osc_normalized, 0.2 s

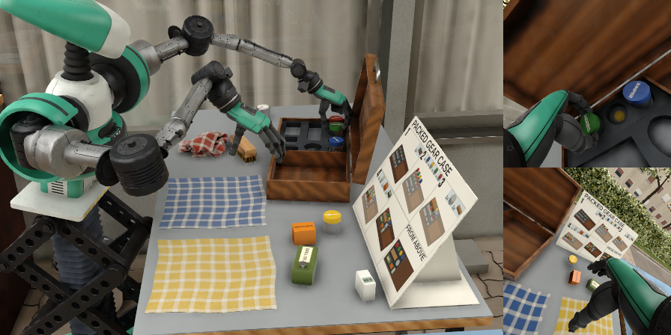R 483 7 1045, 0 0 -100, 100 0 0, 96, tips 15 -12 123, 21 106 124, 4 106 125, -13 107 122, -28 104 102. L 639 523 904, 10 2 -99, -99 -6 -10, 37, tips 15 -19 124, 24 -70 125, 7 -72 125, -10 -43 56, -22 -42 51. Base. Camera 756 -1311 1702, -19 87 -46, 98 20 -3

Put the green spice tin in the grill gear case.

[0.000, 0.000, 0.000, 0.000, 0.000, 0.000, -1.00, 0.000, 0.000, 0.000, 0.000, 0.000, 0.000, 0.000, 0.000, 0.000, 0.000, 0.000, 0.000, 0.000, 0.000, 0.000, -0.001, -0.001, -0.022, 0.000, 0.000, 0.000, 0.54, 0.000, 0.000, 0.000, 0.000, 0.000, 0.000, 0.000, 0.000, 0.000, 0.000, 0.000, 0.000, 0.000, 0.000, 0.000, 0.000, 0.000, 0.000]
